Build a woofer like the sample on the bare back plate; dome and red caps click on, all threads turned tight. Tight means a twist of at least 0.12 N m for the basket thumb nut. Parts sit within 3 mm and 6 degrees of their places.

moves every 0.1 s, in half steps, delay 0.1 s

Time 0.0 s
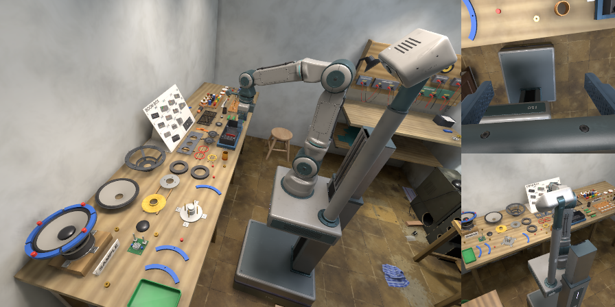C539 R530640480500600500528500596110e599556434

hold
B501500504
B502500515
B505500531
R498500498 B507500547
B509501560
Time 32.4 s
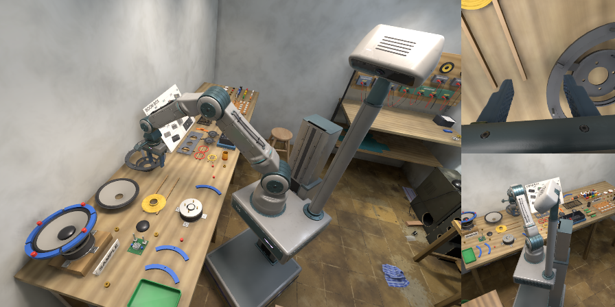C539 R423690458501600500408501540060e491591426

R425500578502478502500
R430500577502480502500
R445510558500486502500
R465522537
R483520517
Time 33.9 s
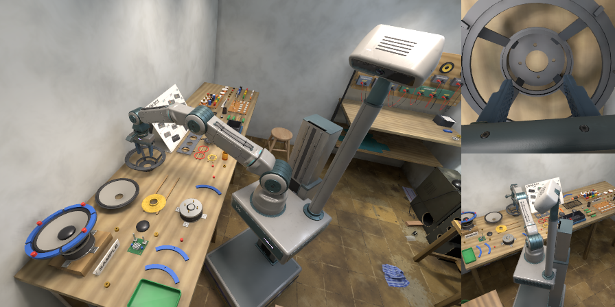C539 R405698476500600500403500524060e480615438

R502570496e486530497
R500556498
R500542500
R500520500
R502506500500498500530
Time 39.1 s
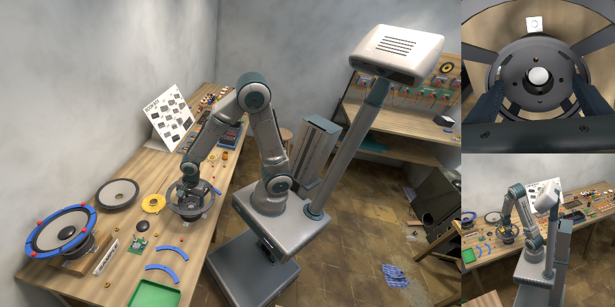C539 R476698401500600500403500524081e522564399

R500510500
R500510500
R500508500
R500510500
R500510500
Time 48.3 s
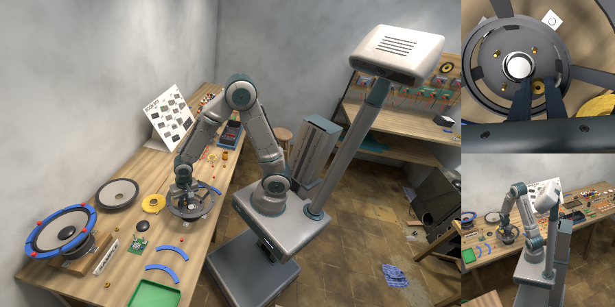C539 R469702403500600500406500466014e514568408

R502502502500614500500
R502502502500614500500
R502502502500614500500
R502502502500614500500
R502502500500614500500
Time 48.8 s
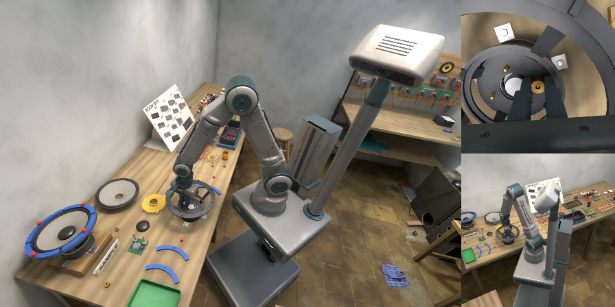C539 R469702403500600500419500559014e515568400

R502502500500614500500
R502502500500614498500
R500502500500608498500
R500502502500570500500
R500502502500530500500
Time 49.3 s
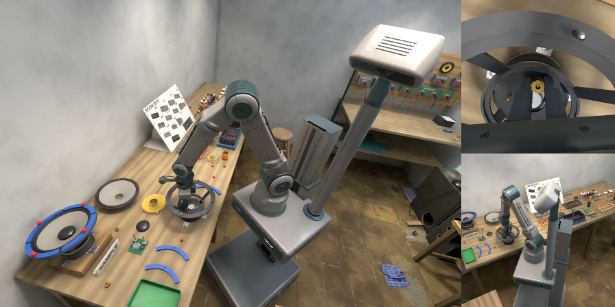C539 R470702402500600500494500600014e515569392

hold
hold
R500502502500548500500
R498502500500598500500
R498502500500626500500
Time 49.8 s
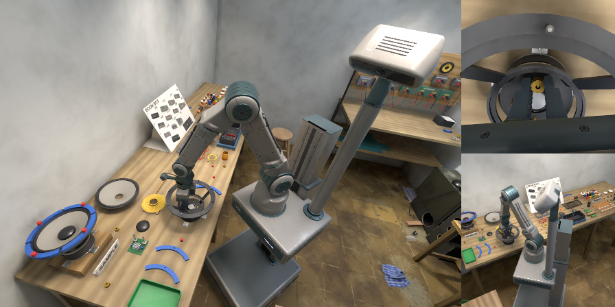C539 R469702402500600500528500596014e515569389

R498502502500628500500
R498504502500628500500e496514448
R498504502500628500500
R498504504500630500500
R498504504500630500500
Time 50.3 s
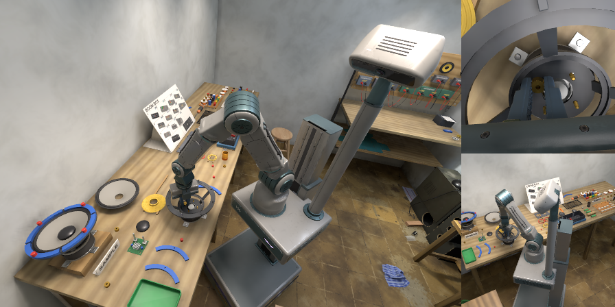C539 R469702402500600499598500518014e514572377

R498504504502630500500
R500504506502628500500
R500504506502628500500
R500504506502628500500
R502504506502630500500
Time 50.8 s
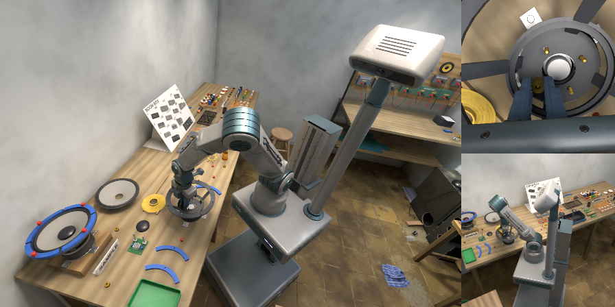C539 R469702402500600500559500420014e514578364

R502504506500630500500
R502504506500630500500
R504504506502620498510
R504504506502578498506
R502498502500524500500
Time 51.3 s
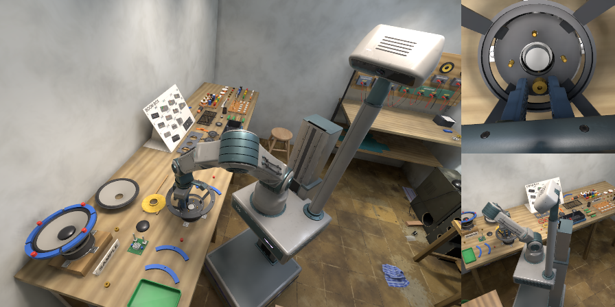C539 R469702403500600500465500406021e513586353

R502480498500456500500
R502464500500406500500e527458534
R502470500500378500500
R500488500500372500500
R498500500500370500500
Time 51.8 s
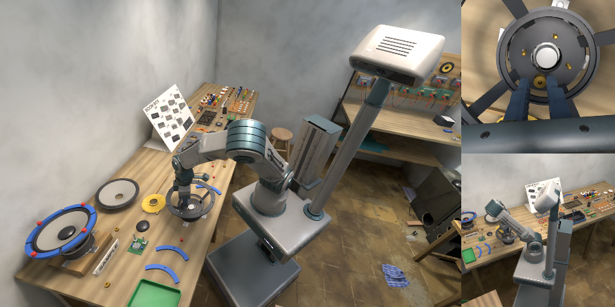C539 R469697403500600500536500407020e517578361

R498500500500372500500
R500498500500372500500
R498498500500372500500
R498500500500372498500
R500500498500372498500
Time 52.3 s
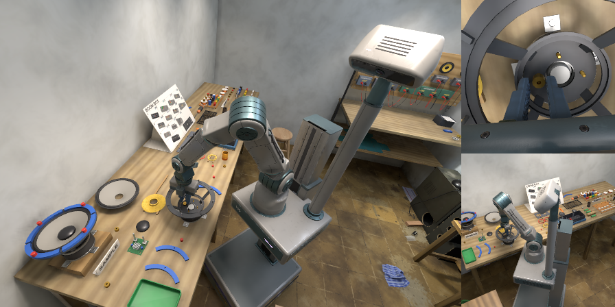C539 R469697403500600500600500492020e518571375

R500500498500372500500
R500500500500372500500
R500500500500374500500
R500500498500372500500
R500498498500372500500
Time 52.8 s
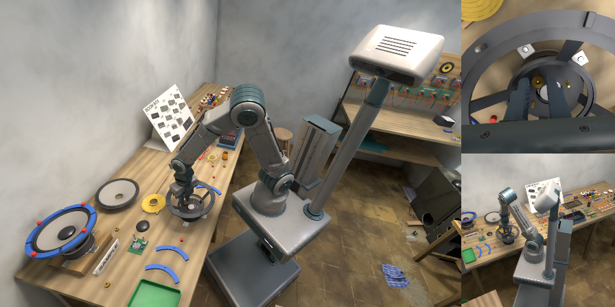C539 R469697402500600500551500586020e518568387

R500498500500372500500
R500500500500374500500
R500500500500374498500
R502500500500372498500
R500500500500372500500
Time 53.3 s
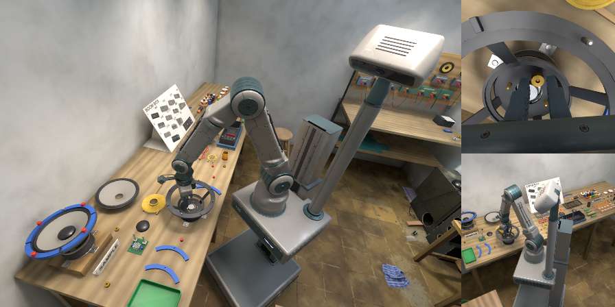C539 R469697402500600500446500584020e518566396

R502500500500372500500e500498526
R500500500500372500500
R500500498500372500500
R500500500500372500500
R502500500500372500500
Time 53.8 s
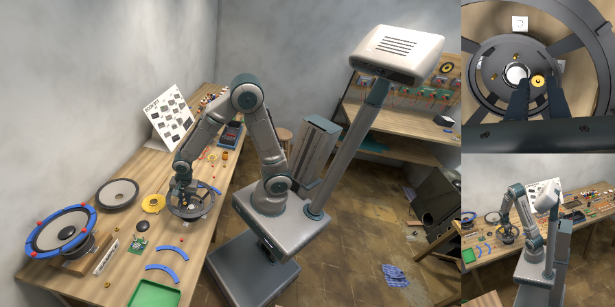C539 R469697402500600500401500489020e518566404

R500500500500372500500
R500500500500372500500
R500502502500382502500
R500516500498422500500
R500530500
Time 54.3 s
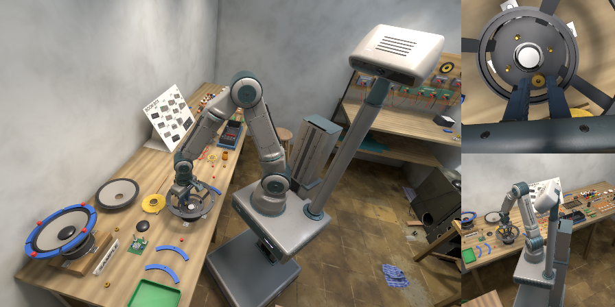C539 R469698403500600500455500411020e517567411

R500526500500494500500
hold
R502500500
hold
hold
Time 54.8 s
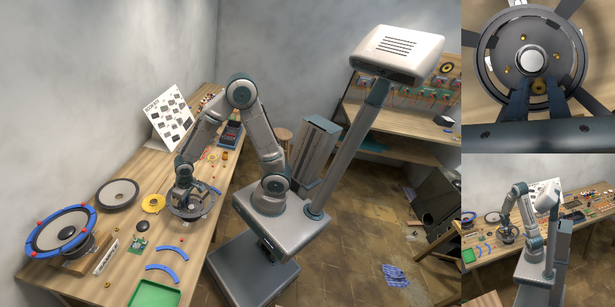C539 R469702403500600500458500409020e515568412

hold
R500500500500500500480
hold
hold
hold
R500500500500508500500
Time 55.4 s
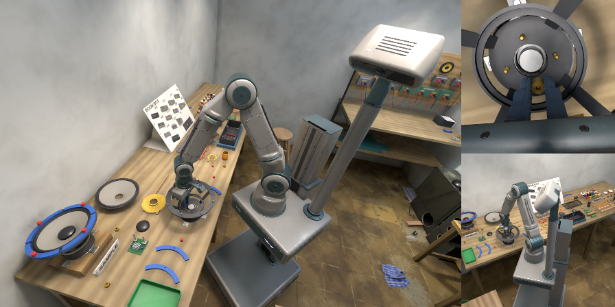C539 R469702402500600500458500409015e515568412

R500500500500550500500
R500500500500596500500
R500500500500622500500
R500500500500628500500
R500500500500628500500e499500458
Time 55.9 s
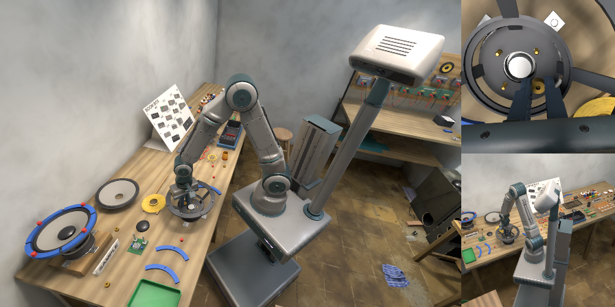C539 R469702402500600500407500464015e515568405

R500502500500628500500
R500502500500628500500
R500502500500628500500
R500502500498628500500
R500502500500626500500
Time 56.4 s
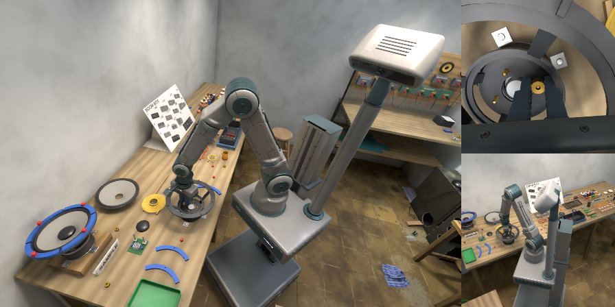C539 R469702402500600500427500568015e515568396

R500502500500626500500
R500502502500628500500
R500502502500628500500
R500502502500628500500e498512454
R500502502500628500500
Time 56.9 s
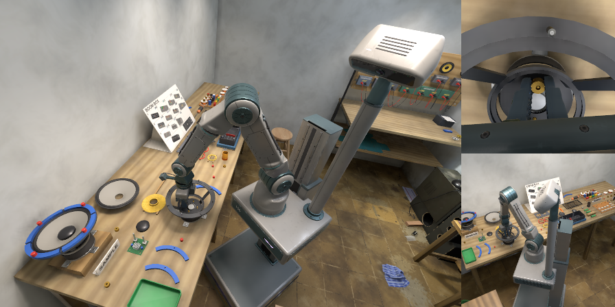C539 R469702402500600500528500596015e515570386

R500502502500628500500
R500502502500628500500
R500502502500628500500
R500502504500628500500
R500502504500628500500
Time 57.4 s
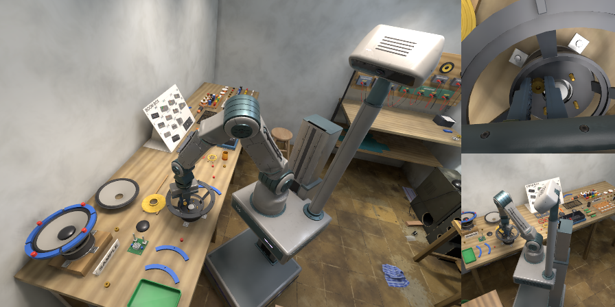C539 R469702402500600500599500517015e515573374

R500502504500628500500e497528442
R500502504502628500500
R502502504502628500500
R502502504502628500500
R502502504502628500500
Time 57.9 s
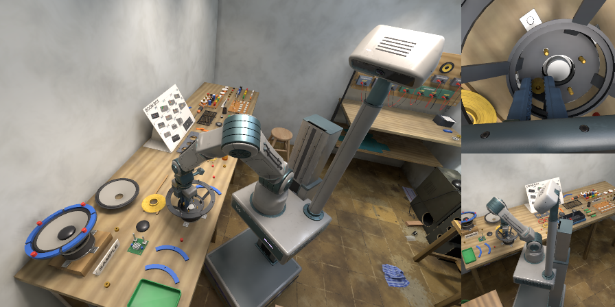C539 R469702402500600499559500419015e514581360

R502502504502628500500
R502502504502628500500
R502502504500620500510
R502502504500578498505
R502500502502524498500
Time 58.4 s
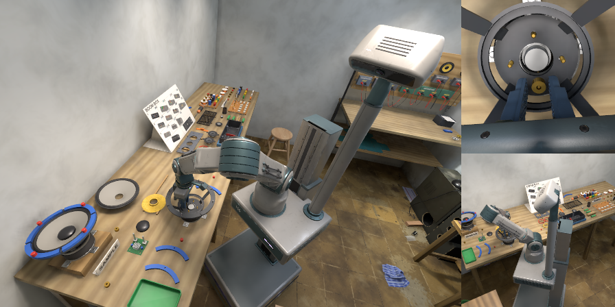C539 R469702403500600499464499407022e513589349

R500484500502456500500
R502470502500404500500e521456532
R500472502500378500500
R500488500500372498500
R498498498500372498500
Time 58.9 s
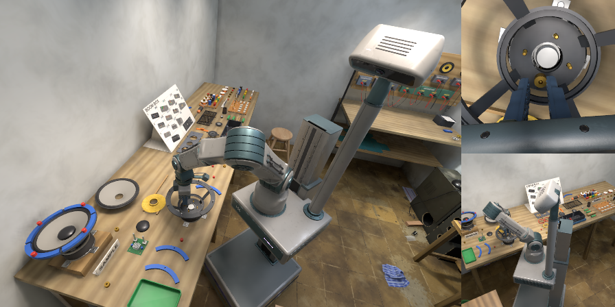C539 R469697403500600500536500407020e517581357

R500500502500372500500
R498500502500372500500
R500500500500372500500
R498500498500372500500
R500498498498372500500
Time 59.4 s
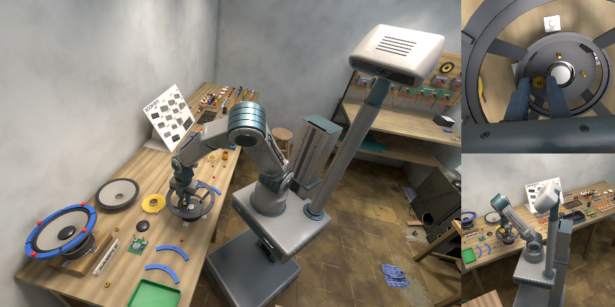C539 R469697403500600500600500491020e518572372

R500498500500372498500
R500500500500372500500
R500500498500372500500
R500500498500372500500
R500500500500372500500e499492534
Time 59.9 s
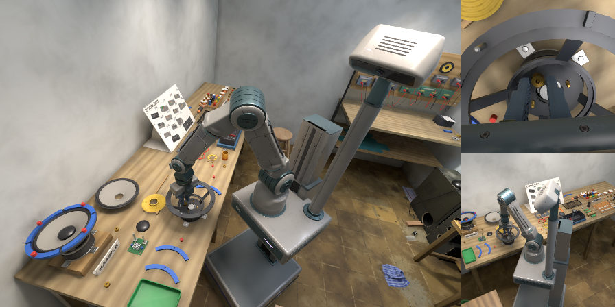C539 R469697402500600500551500586020e518568384

R500500500500372500500
R502500500500374500500
R500500500500374500500
R500498498500372500500
R500498498500372500500
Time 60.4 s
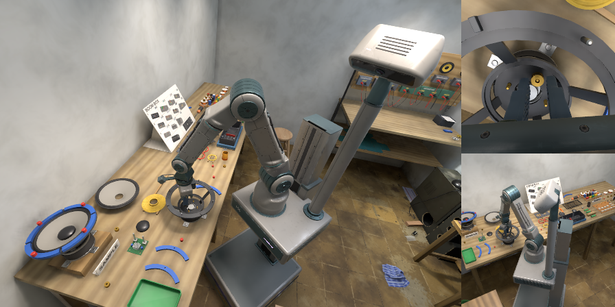C539 R469697402500600500446500584020e518566393

R502500500500372500500
R500500500500372500500
R500500500500372500500
R500500500500372500500
R500500502500372500500
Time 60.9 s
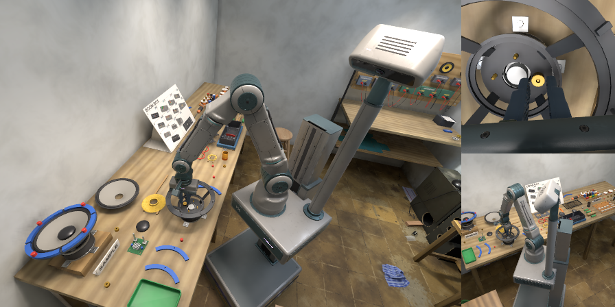C539 R469697402500600500401500489020e518566402

R500500500500372502500
R500500500500374502500e502500524
R502502500500382500500
R500516500500422500500
R500532500500466500500
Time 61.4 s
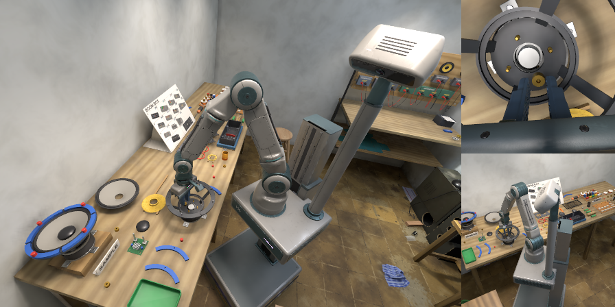C539 R469698402500600500455500411020e517566408

R500528500
hold
hold
hold
hold
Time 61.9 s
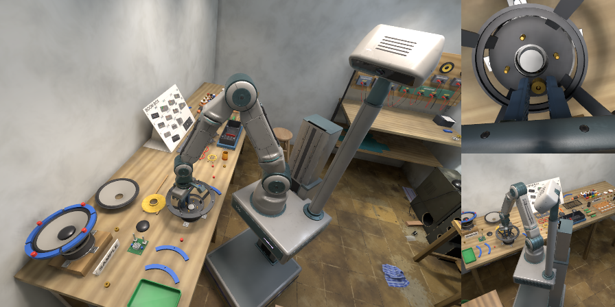C539 R469702402500600500458500409020e514568409

R500500500500500500480
hold
hold
hold
R500500500500528500500
R500500500500574500500
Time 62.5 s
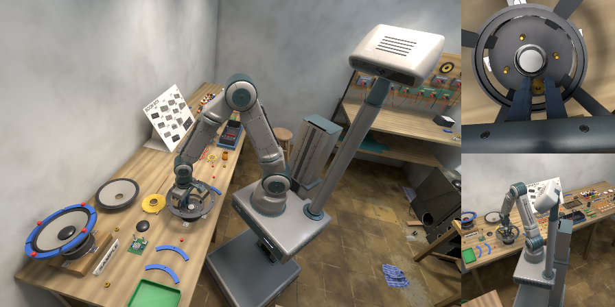C539 R469702402500600500457500410014e514568408

R500500500500612500500
R500500500500626500500
R500500500500628500500
R500500500500628500500
R500500500500628500500
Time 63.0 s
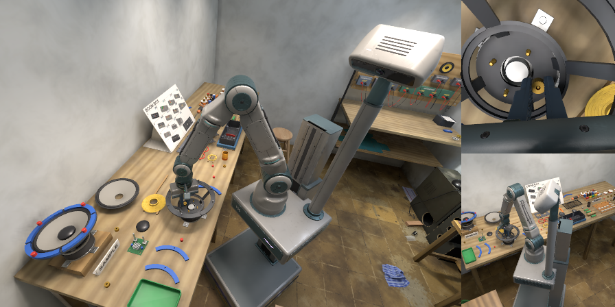C539 R469702402500600500401500486014e515568400

R500500500500628500500
R500502500500628500500
R500502500500628500500e498506456
R500502500500626500500
R500502502500626500500
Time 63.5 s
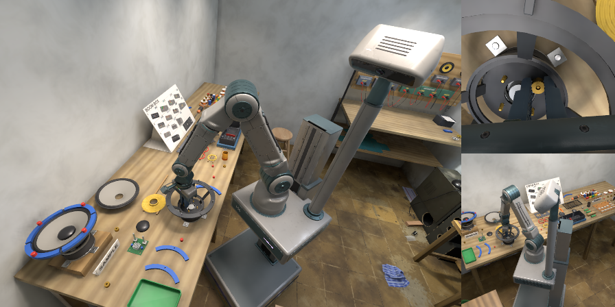C539 R469702402500600500444500583014e515569390

R500502502500628500500
R500502502500628500500
R500502502500628500500
R500502502500628500500
R500502502500628500500e496520448
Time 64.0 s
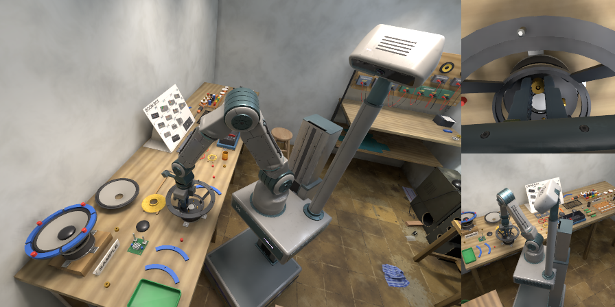C539 R469702402500600500549500587014e515571379

R500502504500628500500
R500502504500628500500
R500502504500628500500
R500502504500628500500
R500502504502628500500e497534440
